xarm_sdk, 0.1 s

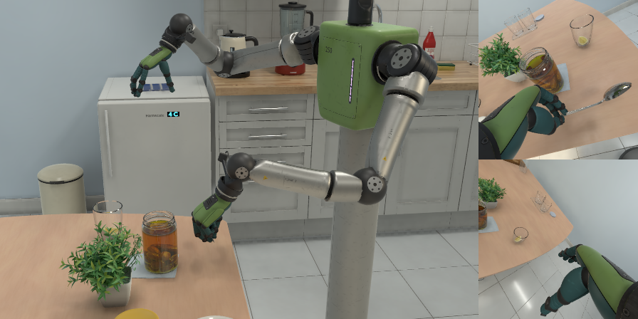R 576 -327 368, 0 0 -100, 100 5 0, 96, tips 15 -12 123, 21 106 124, 4 106 125, -13 107 122, -28 104 102. L 603 120 76, -23 -16 -96, -96 20 20, 0, tips 14 -41 124, 28 -51 124, 6 -52 125, -10 -43 56, -22 -42 51. Camera 1178 1304 771, -46 -82 -34, -88 48 1
right.set_servo_cartesian([576.1, -327.1, 367.8, -180.0, 0.0, 92.6])
right.set_gripper_position(850)
right.move_thumb(14.9, -12.0, 123.1)
right.move_index(21.1, 105.6, 124.2)
right.move_middle(3.9, 106.3, 125.3)
right.move_ring(-12.5, 106.7, 121.6)
right.move_little(-28.1, 104.4, 102.2)
left.set_servo_cartesian([603.2, 120.5, 76.1, 168.2, -11.5, -99.6])
left.set_gripper_position(0)
left.move_thumb(14.1, -41.0, 123.7)
left.move_index(27.6, -50.6, 124.4)
left.move_middle(6.4, -52.3, 125.4)
left.move_ring(-9.9, -43.4, 55.6)
left.move_little(-21.8, -41.8, 50.7)

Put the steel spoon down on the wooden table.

right.set_servo_cartesian([576.0, -327.2, 367.8, -180.0, 0.0, 92.6])
left.set_servo_cartesian([596.2, 132.1, 41.4, 165.3, -14.3, -95.4])
left.move_thumb(20.1, -77.0, 103.7)
left.move_index(20.4, -37.8, 118.3)
left.move_middle(4.3, -33.2, 113.3)
left.move_ring(-10.0, -43.7, 55.4)
left.move_little(-21.4, -41.7, 50.7)
